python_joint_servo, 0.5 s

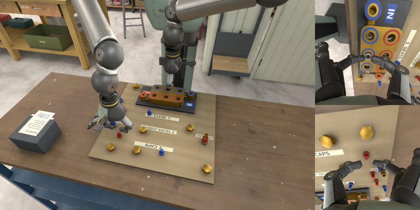R joints 105 9 -128 68 -64 25 -119, 638 -122 57, -1 -3 -100, -2 -100 3, 23, tips 0 -22 129, 23 102 129, 0 19 130, -23 102 129. L joints 107 16 -107 126 -70 6 19, 362 35 87, -2 0 -100, 100 1 -2, 13, tips 0 18 129, 23 -93 137, 0 -13 131, -23 -93 137. Torso joints 744. Base. Camera 1013 140 618, -68 -18 -71, -24 97 -2
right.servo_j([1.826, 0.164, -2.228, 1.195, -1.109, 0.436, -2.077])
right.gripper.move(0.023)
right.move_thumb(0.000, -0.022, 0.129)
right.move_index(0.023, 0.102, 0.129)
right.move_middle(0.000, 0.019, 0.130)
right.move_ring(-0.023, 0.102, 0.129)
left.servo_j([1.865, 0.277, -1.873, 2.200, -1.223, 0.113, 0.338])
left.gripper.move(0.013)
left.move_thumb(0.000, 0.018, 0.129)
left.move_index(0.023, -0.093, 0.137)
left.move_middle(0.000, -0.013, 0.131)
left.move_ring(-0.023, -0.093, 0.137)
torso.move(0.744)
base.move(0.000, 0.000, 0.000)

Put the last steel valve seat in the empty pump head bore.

right.servo_j([1.826, 0.166, -2.227, 1.197, -1.108, 0.435, -2.074])
right.move_thumb(0.000, -0.021, 0.129)
right.move_middle(0.000, 0.020, 0.130)
right.move_ring(-0.023, 0.103, 0.129)
left.servo_j([1.850, 0.269, -1.882, 2.191, -1.217, 0.098, 0.332])
left.gripper.move(0.000)
left.move_thumb(0.000, 0.016, 0.128)
left.move_middle(0.000, -0.010, 0.129)
